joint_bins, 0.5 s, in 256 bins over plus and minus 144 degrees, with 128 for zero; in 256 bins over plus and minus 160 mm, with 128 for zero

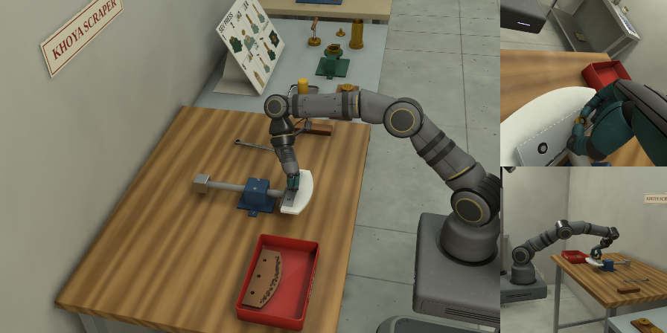R joints 28 48 34 57 9 97 -114, 515 -3 72, 0 0 -100, -40 92 0, 4, tips 15 26 91, 15 50 92, 5 36 62. Torso joints 462. Base. Camera 272 1031 1023, 25 -73 -63, -96 -28 -6

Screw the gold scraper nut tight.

134 118 127 144 136 111 140 0 128 134 127 129 126 126 128 128 124 128 128 128 128
